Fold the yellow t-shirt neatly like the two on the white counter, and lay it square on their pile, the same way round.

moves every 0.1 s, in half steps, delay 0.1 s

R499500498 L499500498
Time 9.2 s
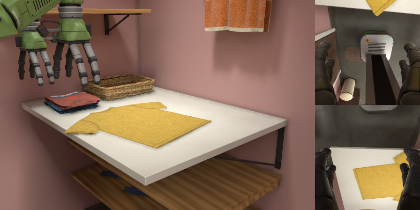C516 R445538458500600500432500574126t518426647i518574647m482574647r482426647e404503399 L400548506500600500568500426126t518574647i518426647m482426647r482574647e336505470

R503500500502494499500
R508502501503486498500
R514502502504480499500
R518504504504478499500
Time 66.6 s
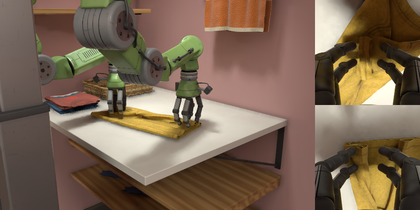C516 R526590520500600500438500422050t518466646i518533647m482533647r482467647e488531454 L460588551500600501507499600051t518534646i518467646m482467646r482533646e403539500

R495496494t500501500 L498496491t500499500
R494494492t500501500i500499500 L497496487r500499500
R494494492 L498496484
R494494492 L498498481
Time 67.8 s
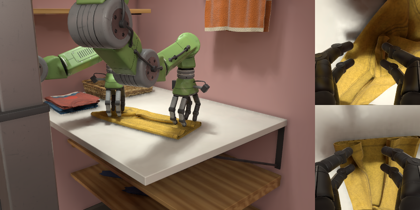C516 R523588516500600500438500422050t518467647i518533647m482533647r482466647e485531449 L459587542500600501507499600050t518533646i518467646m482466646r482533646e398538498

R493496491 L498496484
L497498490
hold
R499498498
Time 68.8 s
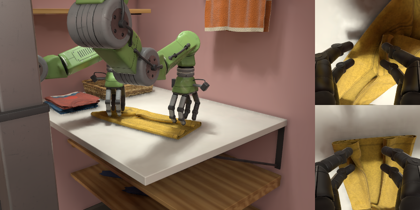C516 R523586516497600496438495422050t518467647i518533647m482533647r482466647e487529453 L461585542500600498507502600050t518533646i518467646m482466646r482533646e401538499

R509492508489500509500 L511492517490498500500
R506492508490500510500 L510492515490498500500
R505494506490502510500 L507494515490498500500
R505496506489502509500 L506496513488498501500
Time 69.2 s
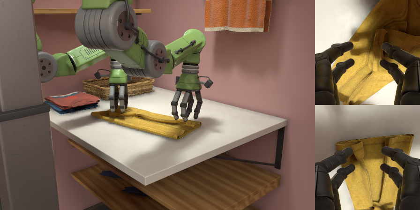C516 R525584518490599488438485423050t518467647i518533647m482533647r482466647e492525460 L463584545499599490505510599050t518533646i518467646m482466646r482533646e406537503

R505498503491500507500 L507498512490498500500
R505498503491500507500 L506498511490500500500
R502504503 L502502509494500499500
R502508503 L501508507
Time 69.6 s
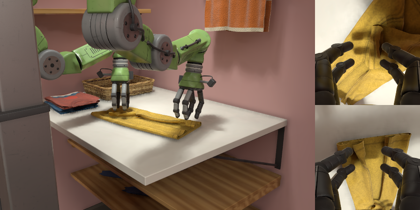C516 R526584519485597481439476425050t518467647i518533647m482533647r482466647e495522465 L464583548499598482505518598050t518533646i518467646m482466646r482533646e410536507

R500514500 L501514507
R500514500 L501516504
R500512500 L500512503
R500508500 L498508501
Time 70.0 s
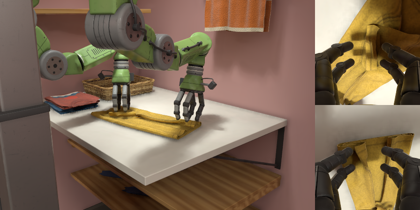C516 R526587520485597481439476425050t518467647i518533647m482533647r482466647e496523466 L464587549499598482504518598050t518533646i518467646m482466646r482533646e411537507

R498506497 L500504497
R494502492 L498500491
R491498489 L498498484
R489498486 L497498480
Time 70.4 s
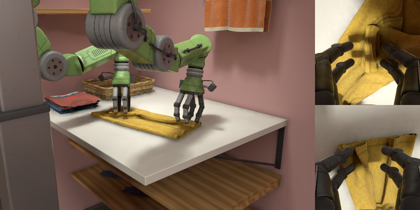C516 R526588519485597481439476425050t518467647i518533647m482533647r482466647e495524464 L464587549499598482504518598050t518533646i518467646m482466646r482533646e410537506

R488498484 L498500478
R488500484 L498500478
R490498487 L498498478
R490500487 L498498478
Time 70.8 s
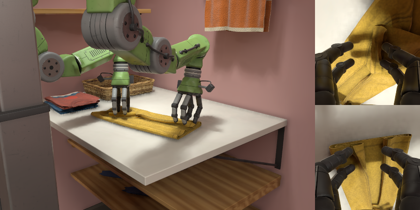C516 R523588516485597481439476424050t518467647i518533647m482533647r482466647e493525462 L464587545499598482504518598050t518533646i518467646m482466646r482533646e408538504

R490500487 L498498478
R490498487 L498500478
R490498487 L498498478
R490498487 L498498478
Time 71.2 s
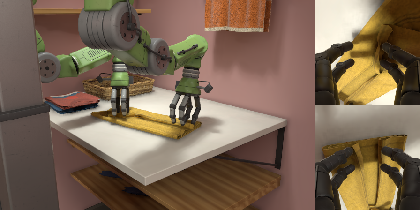C516 R521588514485597481439476425050t518467647i518533647m482533647r482466647e491526459 L464587541499598482504518598050t518533646i518467646m482466646r482533646e406538503

R491498489 L497498477
R491498489 L498498478
R493498491 L500496480
R493498491 L498496481
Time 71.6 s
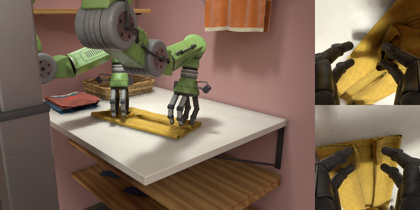C516 R520588512485597481439476425050t518467647i518533647m482533647r482466647e490526457 L464587536499598482504518598050t518533646i518467646m482466646r482533646e404538501

R493496491 L498496484
R493496491 L499496486
R494494492 L499494486
R495490494 L499490488
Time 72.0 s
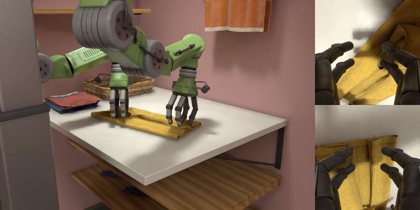C516 R519587510485597481439476425050t518467647i518533647m482533647r482466647e489526455 L464586533499598482504518598050t518533646i518467646m482466646r482533646e402538501

R495486494 L498486491
R495484494 L498486491
R495482494 L498484491
R496482495 L499484493
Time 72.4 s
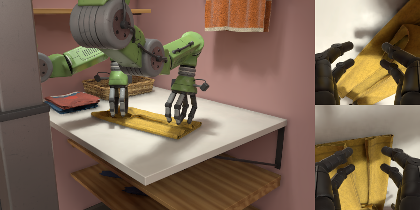C516 R518585509485597481439476425050t518467647i518533647m482533647r482466647e488525454 L464584531500598482504518598050t518533646i518467646m482466646r482533646e401537500

L498490494
R499496498
hold
hold
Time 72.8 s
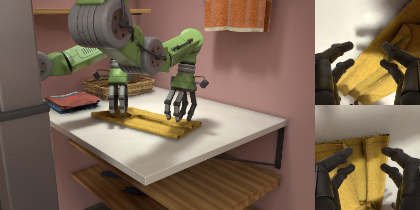C516 R517583509485597481439476425050t518467647i518533647m482533647r482466647e488524454 L464582531500598482504518598050t518533646i518467646m482466646r482533646e401536500

hold
R502496496502500499500t500497500i500503500m500503500r500498500 L500496503501496502500t500504500i500497500m500497500r500503500
R504492492503500498500t500492500i500509500m500508500r500492500 L499494506503492500500t500507500i500493500m500494500r500507500
R506488488506498495500t500489500i500511500m500511500r500489500 L499492506504490499500m500494500
R507488487506498495500t500492500 L498490507506490501500
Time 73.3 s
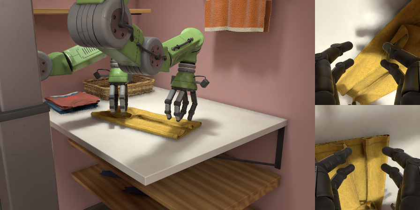C516 R518582508486597483439478424060t518462647i518538647m482538647r482462647e487524452 L464581532500599483501517599059t518538646i518463646m482463646r482537646e401536500

R509486485508500494500e495502491 L497488510506488501500e501488502
R510486484508500494500 L500488513506486501500
R512486480509500493500 L498490514507484502500
R516484478510500490500 L497490515507484502500
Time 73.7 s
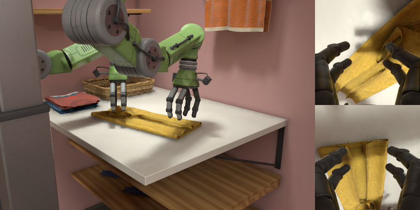C516 R521579505491599489438486422072t518456647i518544647m482544647r482456647e485525447 L464579535500599488490512599063t518540646i518460646m482461646r482540646e401535500

R517482476510500490500 L496488518508482501500
R519482475511500491500 L495488519508482501500
R521484471511500491500 L494490522508480501500
R522486470508500491500 L493492523508480501500
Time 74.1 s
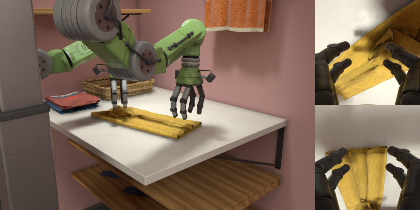C516 R525576501497600497438495422072t518456647i518544647m482544647r482456647e482526441 L463577538501600493479507597063t518540646i518460646m482460646r482540646e402535500

R524486469505500493500 L493494523510480503500
R528486468 L491496525510478503500
R531488468 L491498527506476501500
R532486467 L489498531503476500500
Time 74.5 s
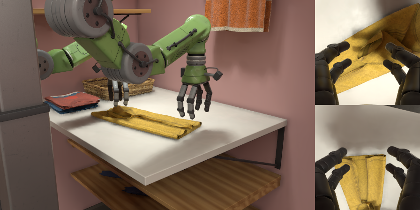C516 R531573495500600500438500422072t518456647i518544647m482544647r482456647e481525438 L461576544500600499464501593064t518540646i518460646m482460646r482540646e403536501

R534486466 L486500534502476499500
R536488464 L483502536499476498500
R534490463 L482504539499476498500
R536488464 L481504540499476498500
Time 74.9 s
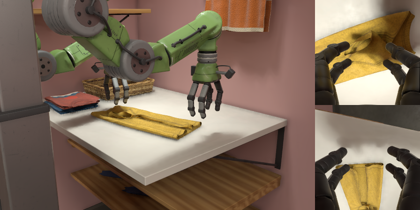C516 R538571488500600500438500422072t518456647i518544647m482544647r482456647e482524438 L459577552501600498448502585064t518540646i518460646m482460646r482540646e405536502

R536488464 L480506539500478500500
R536490464 L481506538500478500500
R535492467 L482508535499478498500
R535492467 L483508531499478498500
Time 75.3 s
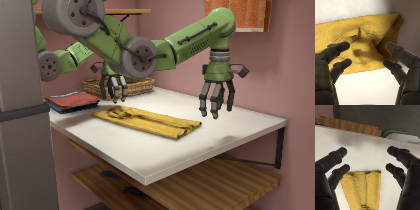C516 R546569481500600500438500422072t518456647i518544647m482544647r482456647e484522438 L455578560502600497434503575064t518540646i518460646m482460646r482540646e408537504

R534494468 L484510525500480500500
R532496470 L486510521500482500500
R529496472 L485512517500486500500
R527496473 L488514514500490500500
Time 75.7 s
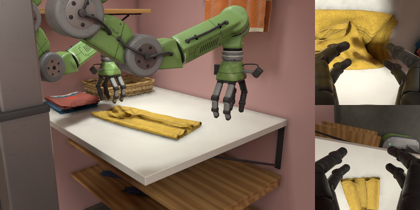C516 R554568475500600500438500422072t518456647i518544647m482544647r482456647e488521439 L452580565503600497424505565064t518540646i518460646m482460646r482540646e409539505

R524496476e513490500 L492522509500494500500
R522496480e513490500 L493528508
R518498484e511490501 L494532505
R514498486e508496501 L492530503e496506495
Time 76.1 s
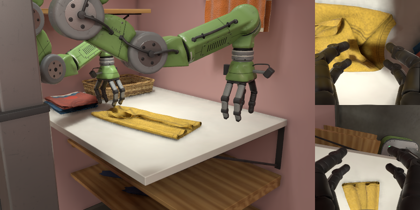C516 R559567470500600500438500422072t518456647i518544647m482544647r482456647e490519439 L450586567503600496422505563064t518540646i518460646m482460646r482540646e409541506

Re506500501 L497516502502500499500e496498495
hold
L499500498
hold
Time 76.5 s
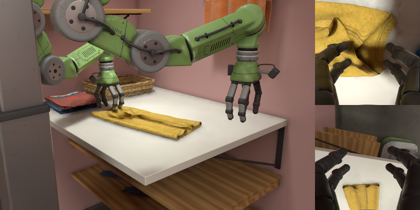C516 R561567469500600500438500422072t518456647i518544647m482544647r482456647e491519439 L450589568504600497422505563064t518540646i518460646m482460646r482540646e408541505

L499500498
L499504498
L499508498
L499508498
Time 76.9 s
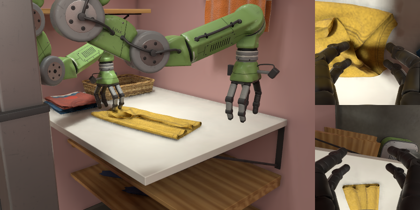C516 R561567469500600500438500422072t518456647i518544647m482544647r482456647e491519439 L450590568504600497422505563064t518540646i518460646m482460646r482540646e408541505

L499506498
L499506498
L499506498
hold
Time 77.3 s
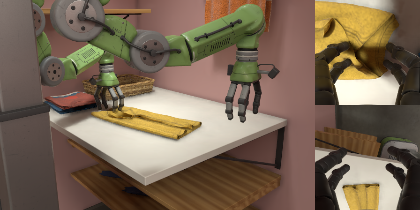C516 R560567469500600500438500422072t518456647i518544647m482544647r482456647e491519439 L450591568504600497422505563064t518540646i518460646m482460646r482540646e408541504

hold
L500500500
L500502500
hold
hold
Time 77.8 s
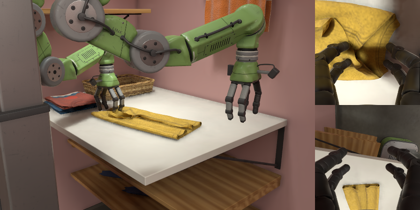C516 R561567469500600500438500422072t518456647i518544647m482544647r482456647e491519439 L450592568504600497422505563064t518540646i518460646m482460646r482540646e408542505

L497502500
hold
L499502498
hold
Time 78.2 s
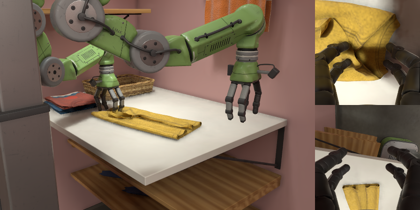C516 R560567469500600500438500422072t518456647i518544647m482544647r482456647e491519439 L450592568504600497422505563064t518540646i518460646m482460646r482540646e408542504

hold
L499502498
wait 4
L499502498
Li500500501m500499501
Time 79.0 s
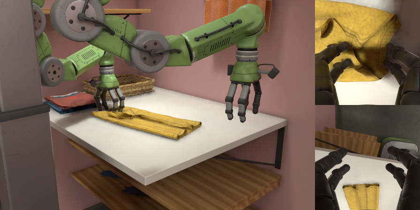C516 R560567469500600500438500422072t518456647i518544647m482544647r482456647e491519439 L450593568504600497422505563064t518540646i518460646m482460646r482540646e408542504

hold
L499502498
hold
Lm500499500
Li500499500
R499498498
Lm500498500
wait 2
Lt500495501i500505500m500505500r500495501
L502502496
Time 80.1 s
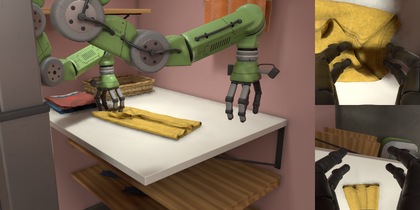C516 R561567469500600500438500422072t518456647i518544647m482544647r482456647e491519439 L450593568504600497422505563063t518540646i518460647m482460647r482540646e408542504

L503502495t500495500i500505500m500505500r500495500
L503502495t500495500i500505500m500505500r500495500
L503502495t500495500i500505500m500505500r500495500
L503504495t500495500i500505500m500505500r500495500
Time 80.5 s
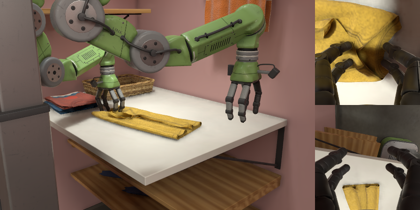C516 R561567469500600500438500422072t518456647i518544647m482544647r482456647e491519439 L451593567504600497422505563051t518533647i518466647m482466647r482534647e408542504

L503504495t500495500i500505500m500505500r500495500
L503502495t500494500i500505500m500505500r500495500
L503504495t500494500i500505500m500505500r500494500
L503504495t500494500i500505500m500505500r500495500
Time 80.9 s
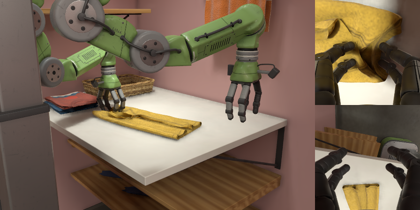C516 R561567469500600500438500422072t518456647i518544647m482544647r482456647e491519439 L452593566504600497422505563039t518526647i518471646m482471646r482528647e408542504

L502504496t500494500i500504500m500505500r500494500
L502504496t500494500i500504501r500494500
L503504495t500494500i500504501m500504501r500494500
L503504495t500494500i500504501m500504501r500494500
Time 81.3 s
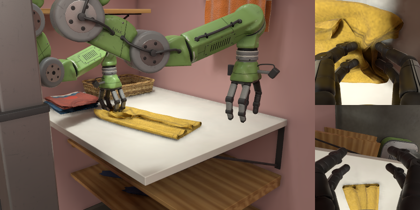C516 R561567469500600500438500422072t518456647i518544647m482544647r482456647e491519439 L453593565504600497422505563026t518519647i518476646m482476646r482521647e408542504

L503504495t500494500i500505500m500504500r500494500
L503504495t500494500i500505500m500505500r500494500
L503504495t500494500i500505500m500505500r500494500
L503504495t500494499i500504500r500494499
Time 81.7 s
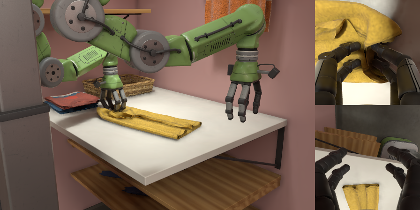C516 R561567469500600500438500422072t518456647i518544647m482544647r482456647e491519439 L455593564504600497422505563014t518512647i518482646m482482646r482515647e408542504

L502504493t500494499i500504500m500504500r500494499
L502504493t500494499i500504500m500504500r500494499
L502504496t500495500i500504501m500504501r500494500
L500504497t500495500i500504501m500504501
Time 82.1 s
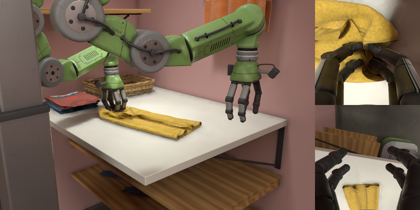C516 R561567469500600500438500422072t518456647i518544647m482544647r482456647e491519439 L456593563504600497422505563005t518507647i518485647m482486646r482510647e408542504

Lt500494499i500505500m500504500r500494499
Lt500499499i500507500m500506500r500492499
Li500507499m500506500
Li500502499m500504500r500492499
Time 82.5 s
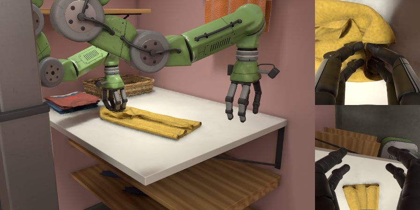C516 R561567469500600500438500422072t518456647i518544647m482544647r482456647e491519439 L456592563504600497422505563003t518507648i518487648m482488648r482508648e408542504

Lt500487494i500514493m500514493r500484492
Lt500478489i500526485m500527485r500472482
Lt500472484i500535478m500536477r500464474
Lt500473484m500535478
